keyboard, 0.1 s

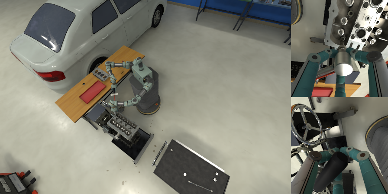R -629 1582 1049, -19 97 -18, 96 23 19, 4, tips 0 -7 145, 8 5 147, -12 1 147. L -549 1534 653, -10 99 -9, 19 -7 -98, 15, tips 0 24 145, 10 -5 145, -10 -2 146. Base. Camera 2515, -7 87 49, 100 9 0

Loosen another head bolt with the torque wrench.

R> d23 f2 w2 k1 e3 x2 thumb 0 -1 1 middle 1 1 0 L> d1 e3 z12
